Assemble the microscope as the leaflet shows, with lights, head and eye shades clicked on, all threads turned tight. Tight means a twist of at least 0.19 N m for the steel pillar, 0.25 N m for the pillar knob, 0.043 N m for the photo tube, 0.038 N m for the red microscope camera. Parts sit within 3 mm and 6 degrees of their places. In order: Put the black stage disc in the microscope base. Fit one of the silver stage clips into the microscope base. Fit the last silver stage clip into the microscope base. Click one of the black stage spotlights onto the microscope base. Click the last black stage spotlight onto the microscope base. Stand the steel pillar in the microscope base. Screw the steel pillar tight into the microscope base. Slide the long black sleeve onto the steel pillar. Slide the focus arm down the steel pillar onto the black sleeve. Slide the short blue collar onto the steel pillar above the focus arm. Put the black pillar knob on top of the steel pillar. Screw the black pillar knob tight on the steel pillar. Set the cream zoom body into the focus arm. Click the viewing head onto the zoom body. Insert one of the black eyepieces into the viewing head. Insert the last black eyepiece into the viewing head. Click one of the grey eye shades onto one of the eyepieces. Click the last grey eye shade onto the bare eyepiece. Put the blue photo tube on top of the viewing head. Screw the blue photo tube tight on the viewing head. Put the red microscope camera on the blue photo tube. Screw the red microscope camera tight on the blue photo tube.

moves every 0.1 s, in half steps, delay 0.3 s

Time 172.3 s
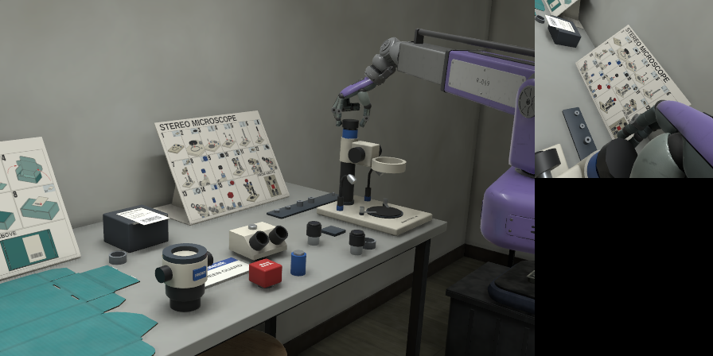C514 R559567681501600501401500514049t515516622i524582623m506579623r491531578l482532570e592519654

Rt500501500m501499500
Rt500502500i500499500
R501498497498514501500t500498500i500499500
R501498497500536500500
R501498497499568498500i500499500
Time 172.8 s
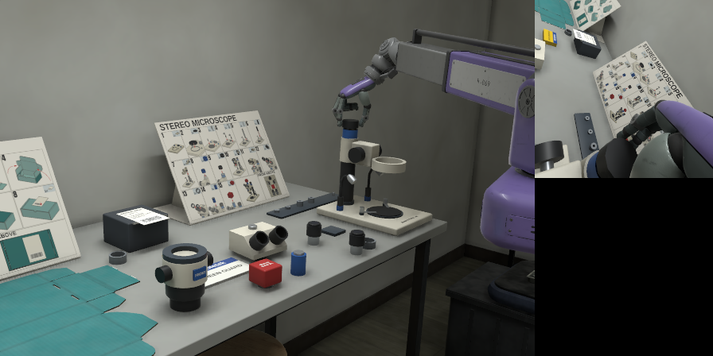C514 R559567681500600501400500501045t515518622i524581623m506574624r491531578l482532570e592519660

R501498497499600498500
R501498497500622500500
R501498497503630501500t500506500i499502500m499495499r500500499l500501500
R501496497504628499500t501512498i499499500m499492498r500499496l501500497
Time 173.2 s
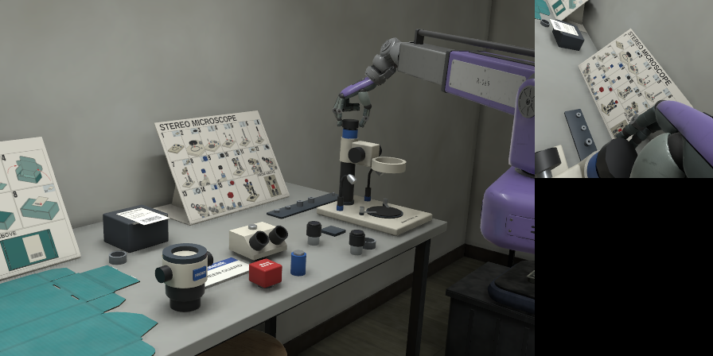C514 R559568681500600499403500524046t515516622i524580623m507575624r491531578l482532570e593519654

R499496498503628498500t501516497i499495500m499490497l502499496
R499496498503628498500t501513497r500499496l502499496
R500496500503630498500t501513497i500496499m500489497r500499496l501499496
R500496500502630496500t501516497i500494499m500486497r500499496l501499496
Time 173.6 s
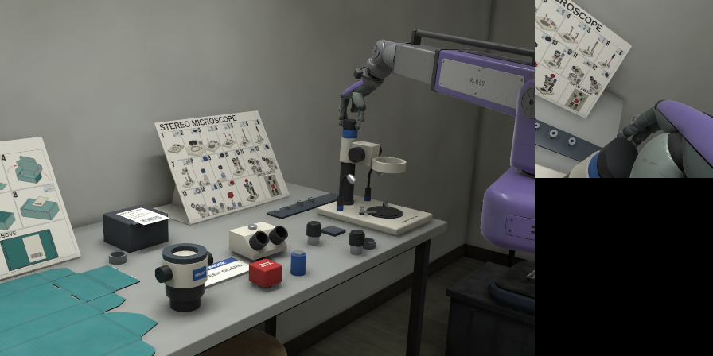C514 R559568681499600498455501589043t515519622i523580623m506575623r491531577l482532569e583519635

R501496502501632497500r500499496l501499496
R501496502501632497500r500499496l501500496
R501496502501630497500t501517496i500496500r500499496
R500496500499616496500t501509498i500499500m500494498r500500499l501500500
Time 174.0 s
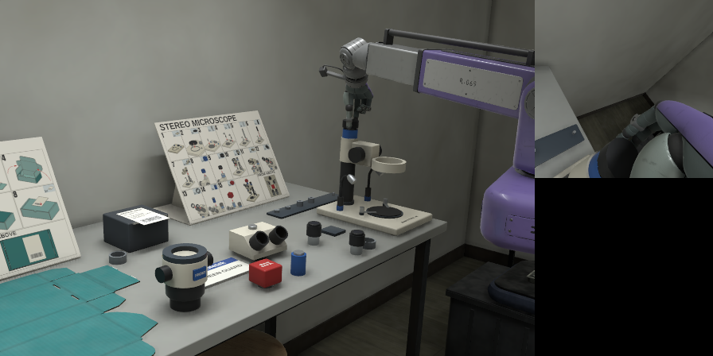C514 R559568681499600499540501592040t515520622i523576623m507574623r492530573l483530563e563519632

R500496500498592497500t501500500i500501500m500501500r500501502l500500502
R500496500499560498500t501500500
R502496499499530498500t501499500i500501500m500501500
R502498499497498499500i500501500l500500501
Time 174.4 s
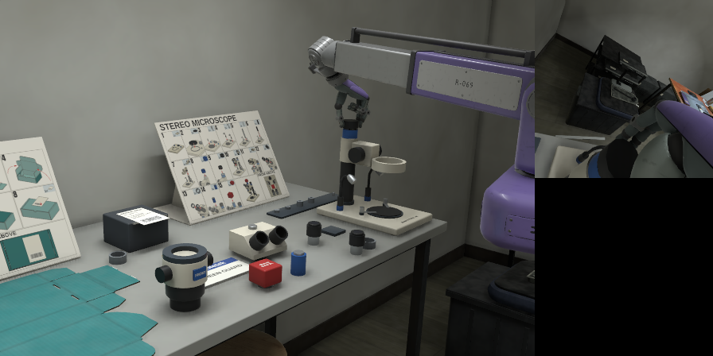C514 R558568681499600501596500529040t514519622i524575623m507573624r492529569l484530559e546519647

R502498499497466499500t501499500i500502500
R502498499500432500500t500495500i500505500m500504499l500500501
R501498497501400502500t500495500i500505500m500507499r500501503l499501504
R502498496501378502500t500497500l499501505
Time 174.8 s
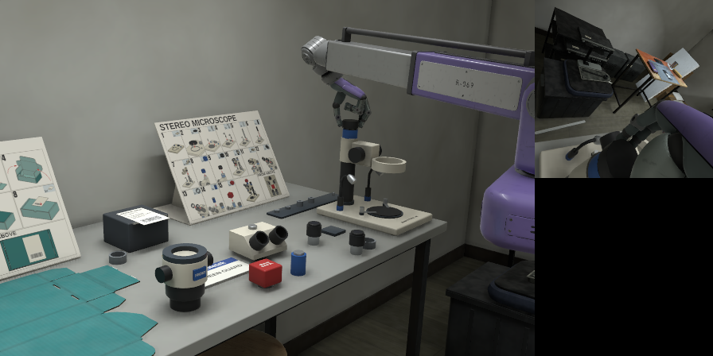C514 R558568681500600500600500504043t515518622i524577623m507576624r492530571l483530561e543519654

R503496498500370500500i500501500m500502500r500501503
R503496498503370501500r499501503
R502496499503370501500i500499500l500501502
R503496498502370503500r500500502l500501502
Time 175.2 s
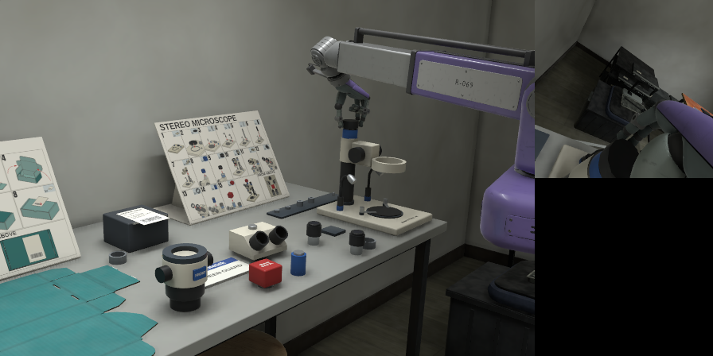C514 R558568681500600499579501561053t515513622i524582623m507582623r492530574l482531565e552519640

R502496499502370503500l500501502
R503496501502370503500r500500501l500501502
R503496501502370503500l500501503
R503496501501372504500l500500502
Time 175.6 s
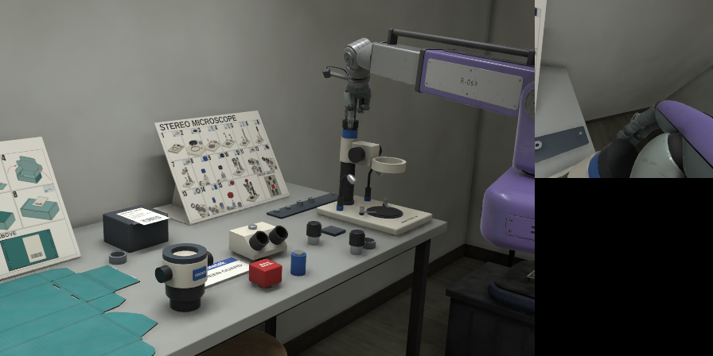C514 R558568681501600499502501600053t515513622i524581623m507582623r491531577l482532568e571519631

R503496501498368504500
R501496502499384503500t500503500i500496500m500496500
R501496502499408503500t500505500i500495500m500494500
Ri500495500m500494500
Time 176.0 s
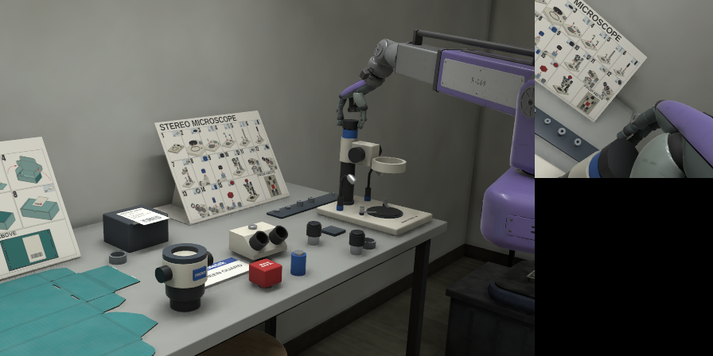C514 R558568681501600500424501565053t515513622i524581623m507582623r491531578l482532570e589519642

R502498499497506502500i500495500m500494500
R501498497498560501500i500495500m500499500
R501498497500600500500t500501500i500501500m500500499
R501498497500622500500t500499500i500499500m500497499
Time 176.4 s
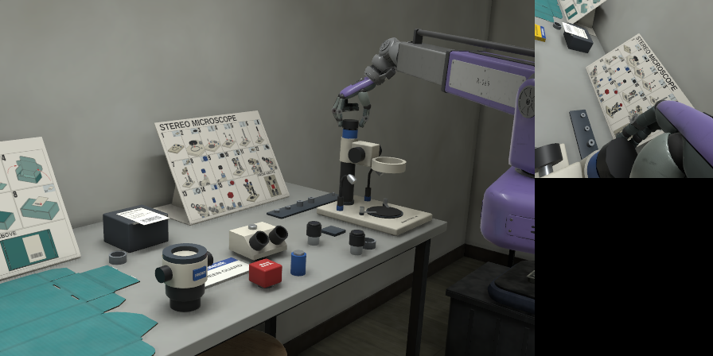C514 R558568681501600501400500508044t515517622i524577623m507577623r491531578l482532570e592519658

R502498499501630502500t501505499i499496500m500494499r500500498l501500500
R501496497503628501500t501511497i499492499m499492498r500499496l501499497
R502496499503628498500t501514497i499491499m499491498l502499496
R502496499503630498500r500499496l502499496
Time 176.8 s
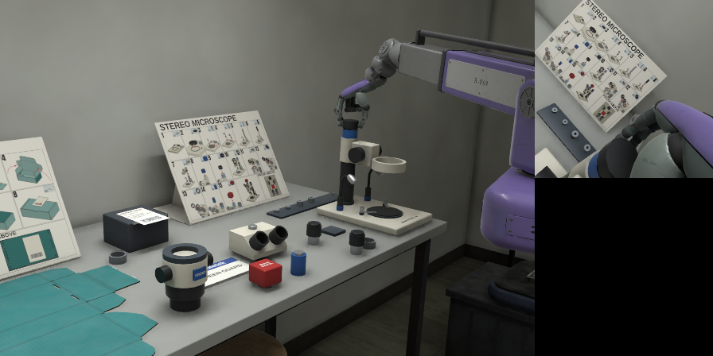C514 R559568681500600499421501561043t514517622i524576623m507576623r491531578l482532570e590519644

R502496499503630498500m500491498r500499496l502500496
R502496499501630497500r500499496l501499496
R500496500501630497500r500499496l501499496
R500496500501632497500r500499496l500499496
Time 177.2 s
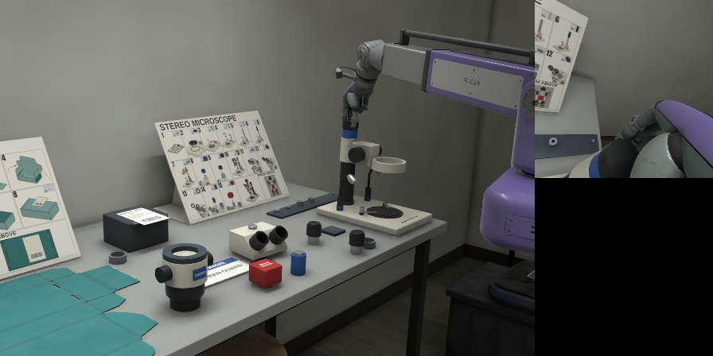C514 R558568681499600499497501600039t515520622i525574623m506574623r491530575l483531566e574519631

R502496499501632497500r500499496
R502496499501618497500t501506499i499496500m500496499r500500499l500501500
R500496500498592497500t501500500i500501500m500500499r500501502l500500502
R500496500498562497500t501500500m500501500
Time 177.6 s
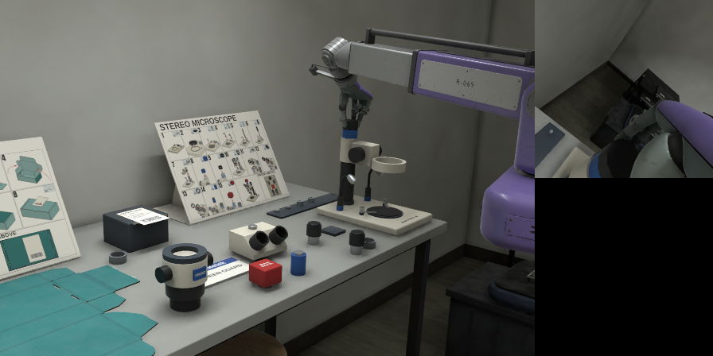C514 R558568681499600500575501566039t515519622i525574623m507573623r492529571l484530561e553519638

R502496499499532498500t501499500i500501500
R501496497500498500500m500501500
R501496497498466501500t500498500i500501500
R501498497498430501500t500495500i500505500m500505500l500500501
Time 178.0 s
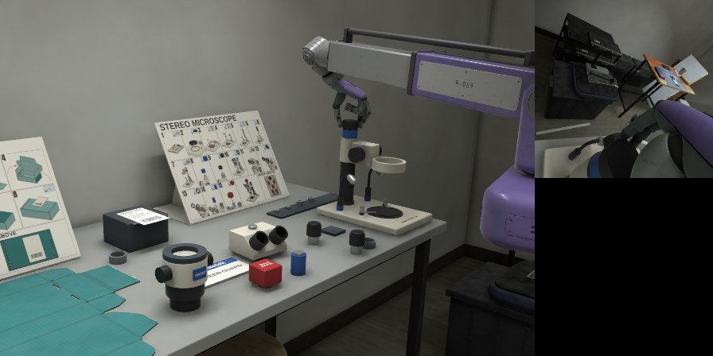C514 R558568681500600501600500506042t515518622i525575623m507575623r492530571l483530561e544519654

R502498499500400500500i499506500m500506500r500501503l500501504
R503498498500380500500t500497500m500504500l500501505
R503496498503370501500i499502500r500501503
R503496498503368501500r500501503
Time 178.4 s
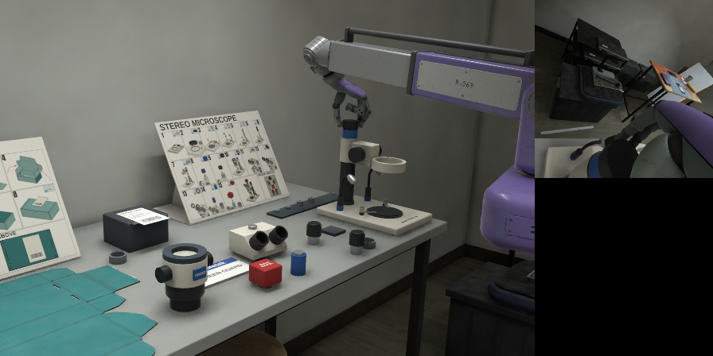C514 R558568681500600500597500525046t515516622i525577623m507577623r492530572l483530561e545519649

R501496497501370502500l500501503
R502498499501370502500
R504496499502370503500r500500501l499502504
R504496499502372503500l499501502
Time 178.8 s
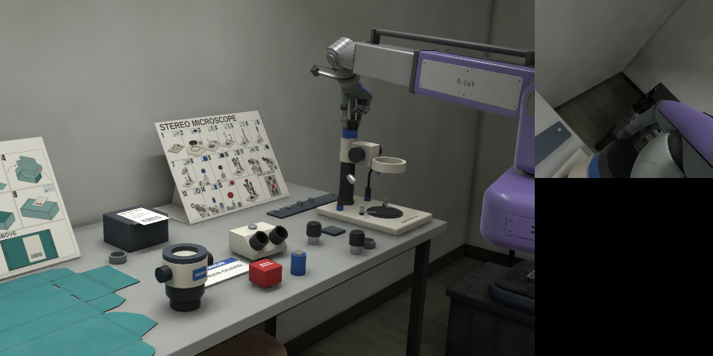C514 R558568681500600499545501589053t515513622i524582623m507581623r492531576l483530566e561519633

R504496502501370504500l499501502
R501496502501372504500
R501496502499372506500
R501496502498384504500t500503500m500496500
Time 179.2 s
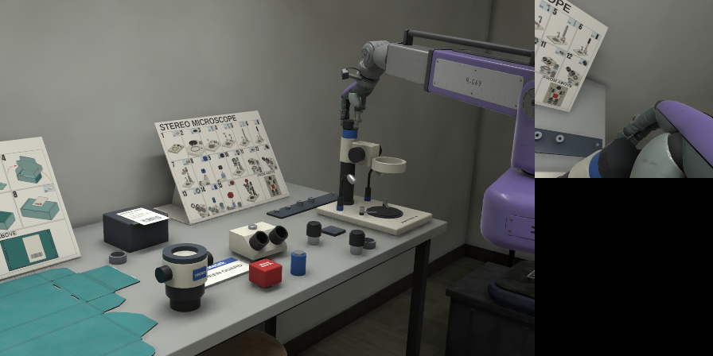C514 R558568681502600499459502591053t515513622i523582623m507581623r492531578l482532570e581519634

R501496502498406504500t500505500i500498500m500495500
R502496499499438503500m500495500
Rm500494500
R502498499498492501500i500498500m500494500
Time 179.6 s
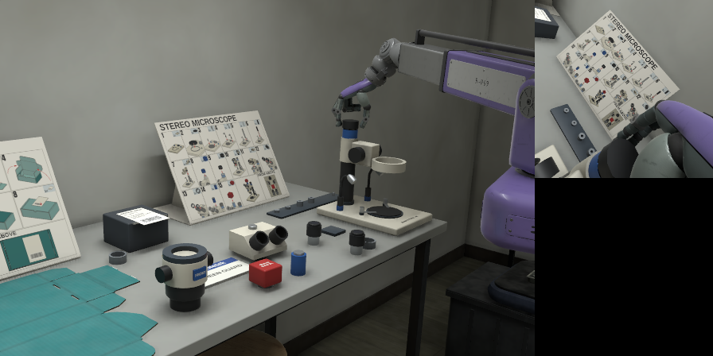C514 R558568681501600500404501528052t515514622i523582623m507581623r492531578l482532570e592519652

Rt500501500m500499500
Rt500502500m500500499
R502498499500504500500t500503500i500498500
R502498499500524500500t500504500
